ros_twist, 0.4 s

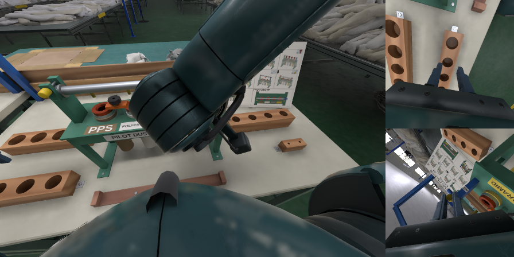R 353 -135 300, 73 -60 -34, 0 50 -87, 14. L 316 430 163, 0 0 -100, -100 1 0, 36. Base. Head -10 48. Camera 107 -13 452, 66 -11 -75, -17 -99 0

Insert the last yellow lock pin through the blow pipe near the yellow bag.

right_twist: {linear: {x: 0.027, y: 0.000, z: 0.000}, angular: {x: 0.00, y: 0.00, z: 0.00}}
right_gripper: {position: 0.008}
left_twist: {linear: {x: 0.000, y: 0.000, z: 0.000}, angular: {x: 0.00, y: 0.00, z: 0.00}}
left_gripper: {position: 0.036}
cmd_vel: {linear: {x: 0.000, y: 0.000}, angular: {z: 0.000}}
head: {pan: 0.00, tilt: 0.00}
